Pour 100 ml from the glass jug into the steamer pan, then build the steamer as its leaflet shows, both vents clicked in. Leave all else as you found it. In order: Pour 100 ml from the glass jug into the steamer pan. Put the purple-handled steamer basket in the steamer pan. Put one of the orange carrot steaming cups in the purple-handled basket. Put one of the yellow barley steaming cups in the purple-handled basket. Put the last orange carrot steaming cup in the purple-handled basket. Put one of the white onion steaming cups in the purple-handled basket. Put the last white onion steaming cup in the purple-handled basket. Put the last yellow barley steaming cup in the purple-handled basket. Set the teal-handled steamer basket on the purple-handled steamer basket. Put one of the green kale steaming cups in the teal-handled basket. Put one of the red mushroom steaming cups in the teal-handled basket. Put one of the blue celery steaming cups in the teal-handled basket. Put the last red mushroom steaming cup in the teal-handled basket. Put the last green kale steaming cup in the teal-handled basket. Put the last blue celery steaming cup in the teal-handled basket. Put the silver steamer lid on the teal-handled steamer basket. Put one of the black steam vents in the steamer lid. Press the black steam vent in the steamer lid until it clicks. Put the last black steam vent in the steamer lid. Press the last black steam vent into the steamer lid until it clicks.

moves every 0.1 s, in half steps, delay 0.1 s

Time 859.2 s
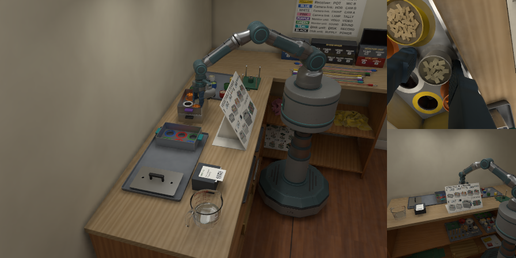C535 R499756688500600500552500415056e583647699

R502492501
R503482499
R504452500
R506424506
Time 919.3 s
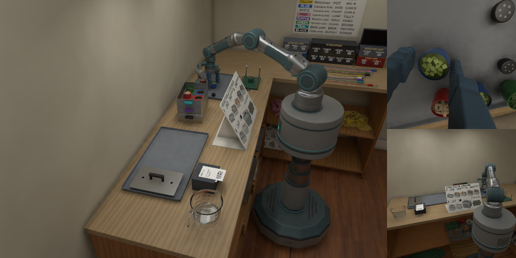C535 R520768774500600500415500447058e581662714

hold
hold
R502496497500500500483
R502496497
hold
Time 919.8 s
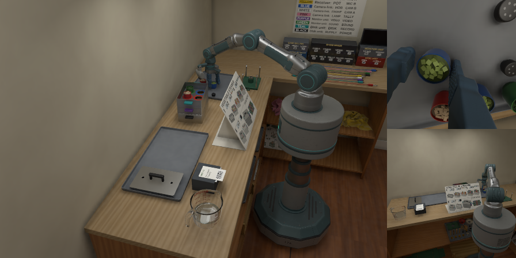C535 R520769774500600500415500447058e581663714

hold
hold
hold
R502496497502500501493
hold
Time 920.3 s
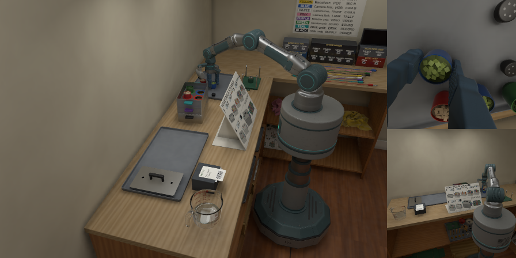C535 R520769774500600500415500447047e581663714

R502496497500500500504
R501498498
R501498498
hold
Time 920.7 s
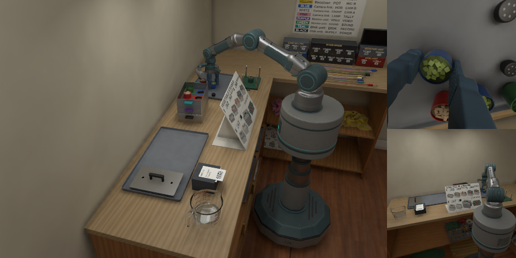C535 R520769774500600500415500447047e581663714

hold
R502480497
R502460497
R502444497
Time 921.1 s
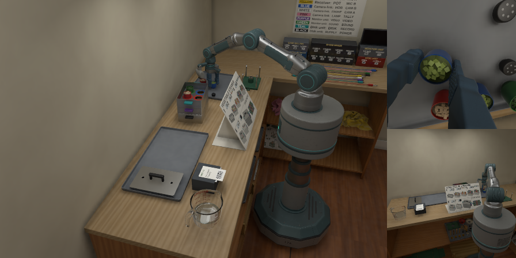C535 R520767775500600500415500447047e581662714

R500438493
R491426478
R480416457
R471418437
